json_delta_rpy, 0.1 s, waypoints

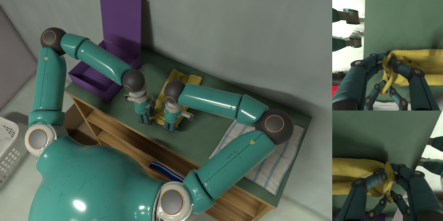R 387 -71 889, 4 11 -99, -100 -7 -5, 0, tips 0 -6 142, 12 10 146, -12 7 145. L 380 21 889, 7 -11 -99, 99 8 6, 0, tips 0 8 143, 12 -9 145, -12 -9 144. Base. Camera -59 -319 1758, 47 29 -83, 44 -90 -6

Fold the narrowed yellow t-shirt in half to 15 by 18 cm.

{"right": {"position": {"x": -15.7, "y": -2.2, "z": 40.0}, "rotation": {"roll": -0.1, "pitch": -0.5, "yaw": -0.4}, "thumb": {"thumb_x": 0.0, "thumb_y": 8.9, "thumb_z": -3.4}, "index": {"index_x": 0.0, "index_y": -10.2, "index_z": -3.6}, "middle": {"middle_x": 0.0, "middle_y": -7.1, "middle_z": -2.6}}, "left": {"position": {"x": -15.7, "y": -2.2, "z": 40.0}, "rotation": {"roll": 0.5, "pitch": -0.9, "yaw": 0.0}, "thumb": {"thumb_x": 0.0, "thumb_y": -8.9, "thumb_z": -3.5}, "index": {"index_x": 0.0, "index_y": 7.7, "index_z": -2.7}, "middle": {"middle_x": 0.0, "middle_y": 6.5, "middle_z": -2.5}}, "base": {"forward": -0.1, "left": 0.3, "turn_left": 0.0}}
